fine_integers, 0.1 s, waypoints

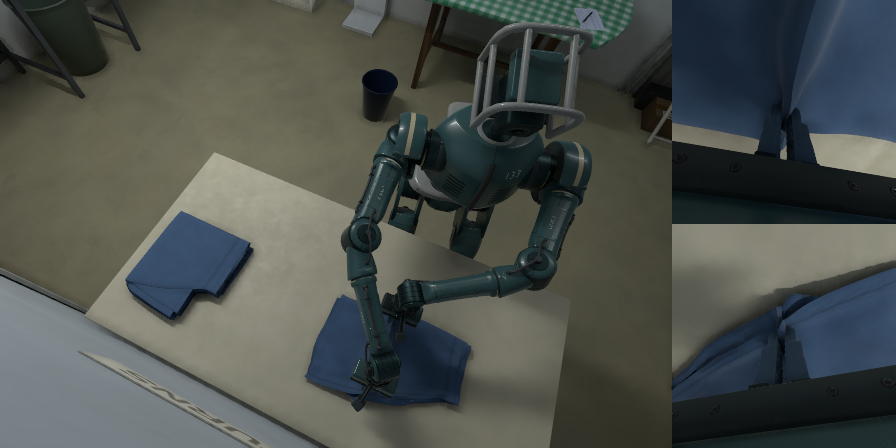R 660 -189 825, 16 -5 -99, -21 -98 1, 5. L 463 -143 823, 6 -2 -100, -21 -98 1, 8. Base. Camera 765 -302 1915, -47 -6 -88, -20 98 4
65951,-18877,82485,30859,-3232,2505,515,46275,-14253,82314,31068,-3253,906,770,0,0,0

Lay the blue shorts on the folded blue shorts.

65906,-18919,84262,30924,-3240,2107,442,46261,-14232,84094,31245,-3227,692,621,-22,-14,-4
